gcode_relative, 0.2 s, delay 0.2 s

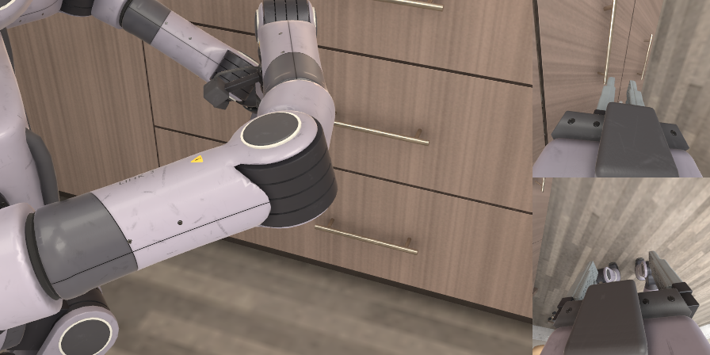R 454 -24 307, 0 0 -100, 0 -100 0, 94. L 608 261 152, 65 19 -73, -55 -54 -64, 24. Camera 111 -859 1007, 27 73 -62, 93 -37 -3

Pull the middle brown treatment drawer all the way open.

T2 G91 G1 X0.4 Y-0.9 Z-1.0 A0.1 B-0.6 C0.3 S24.2
